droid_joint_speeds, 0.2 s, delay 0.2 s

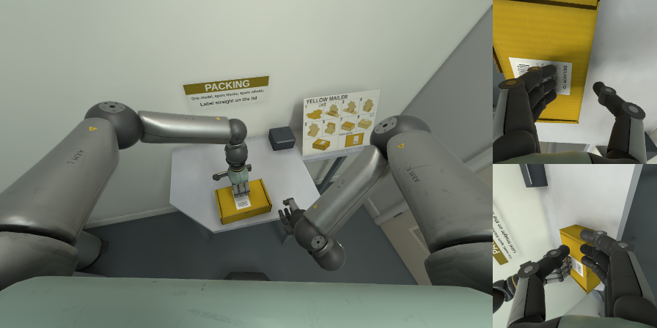R joints 83 16 -146 134 -78 -96 31, 402 -143 939, 77 25 -59, -57 -16 -81, 15, tips 0 -17 145, 23 17 147, 0 16 146, -23 16 147. L joints 84 13 -109 85 -68 -6 0, 518 43 895, 2 0 -100, 95 30 2, 56, tips 0 37 145, 23 -35 146, 0 -36 147, -23 -36 147. Torso joints 846. Base. Head 1 53. Camera 130 1 1564, 60 1 -80, 2 -100 0

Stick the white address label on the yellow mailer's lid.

[0.01, -0.03, -0.01, -0.02, -0.02, 0.02, 0.05, 0.88, 0.000, 0.000, 0.000, 0.000, 0.000, 0.000, 0.000, 0.000, 0.000, 0.000, 0.000, 0.000, -0.08, -0.03, -0.06, 0.05, 0.06, -0.21, 0.07, 0.56, 0.000, 0.000, 0.000, 0.000, 0.000, 0.000, 0.000, 0.000, 0.000, 0.000, 0.000, 0.000, 0.001, 0.000, 0.000, 0.00, 0.00, 0.00]
